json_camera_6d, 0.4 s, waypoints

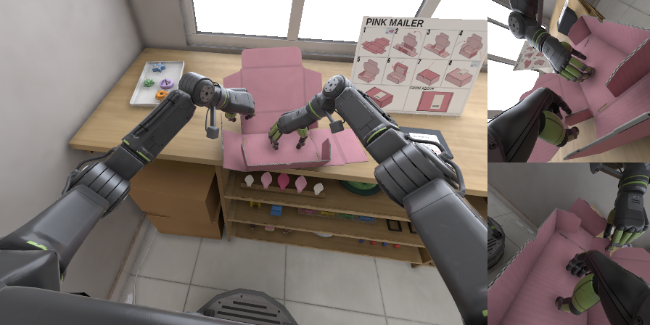R 140 -55 734, 1 59 80, -100 -2 2, 55, tips 15 11 124, 22 82 125, 4 80 125, -12 82 122, -28 84 109. L -10 -141 727, -4 16 99, -98 17 -6, 15, tips 15 -25 125, 15 -69 125, 6 -43 74, -10 -41 66, -22 -39 59. Base. Head 8 53. Camera 1369, 0 -60 -80
{"right": {"position": [0.140, -0.055, 0.734], "rotation": [-0.032, 0.804, -0.593, -0.999, -0.021, 0.025], "gripper": 0.055, "thumb": [0.015, 0.011, 0.124], "index": [0.022, 0.082, 0.125], "middle": [0.004, 0.080, 0.125], "ring": [-0.012, 0.082, 0.122], "little": [-0.028, 0.084, 0.109]}, "left": {"position": [-0.010, -0.141, 0.727], "rotation": [0.176, 0.973, -0.148, -0.984, 0.168, -0.065], "gripper": 0.015, "thumb": [0.015, -0.025, 0.125], "index": [0.015, -0.069, 0.125], "middle": [0.006, -0.043, 0.074], "ring": [-0.010, -0.041, 0.066], "little": [-0.022, -0.039, 0.059]}, "base": [0.000, 0.000, 0.000], "head": [0.141, 0.924]}

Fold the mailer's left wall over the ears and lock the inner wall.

{"right": {"position": [0.143, -0.043, 0.746], "rotation": [-0.041, 0.799, -0.600, -0.998, -0.008, 0.058], "gripper": 0.057, "thumb": [0.015, 0.014, 0.124], "index": [0.021, 0.088, 0.126], "middle": [0.004, 0.083, 0.127], "ring": [-0.012, 0.082, 0.122], "little": [-0.028, 0.084, 0.109]}, "left": {"position": [-0.010, -0.141, 0.732], "rotation": [0.176, 0.973, -0.148, -0.984, 0.168, -0.065], "gripper": 0.010, "thumb": [0.015, -0.031, 0.125], "index": [0.015, -0.064, 0.125], "middle": [0.006, -0.043, 0.073], "ring": [-0.010, -0.041, 0.066], "little": [-0.021, -0.039, 0.059]}, "base": [0.000, 0.000, 0.000], "head": [0.143, 0.922]}
